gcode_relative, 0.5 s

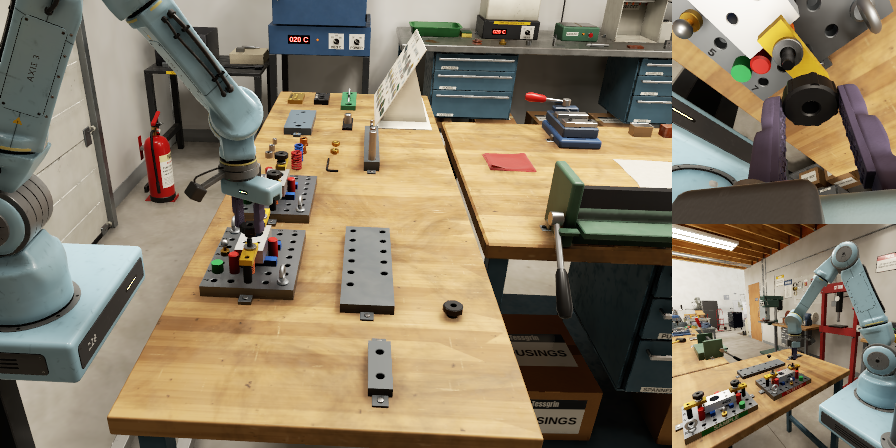R 410 126 124, 0 0 -100, 89 -47 0, 33. Base. Camera 617 -812 600, -4 89 -45, 100 5 2

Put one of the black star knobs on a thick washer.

G91 G1 X-3.3 Y10.5 Z-9.6 A0.1 B-0.2 C6.6 S0.0
